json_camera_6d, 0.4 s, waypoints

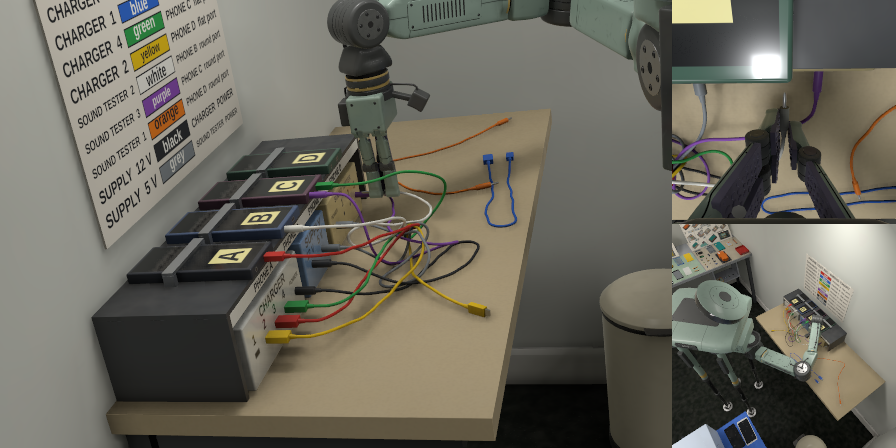R 74 -60 1427, 17 91 38, 27 -41 87, 7. Base. Camera 1360, -17 -91 -38
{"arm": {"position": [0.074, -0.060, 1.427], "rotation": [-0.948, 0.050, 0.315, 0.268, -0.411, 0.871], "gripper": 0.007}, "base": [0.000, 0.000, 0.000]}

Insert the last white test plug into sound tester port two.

{"arm": {"position": [0.067, -0.046, 1.435], "rotation": [-0.950, 0.047, 0.308, 0.262, -0.410, 0.873], "gripper": 0.000}, "base": [0.000, 0.000, 0.000]}
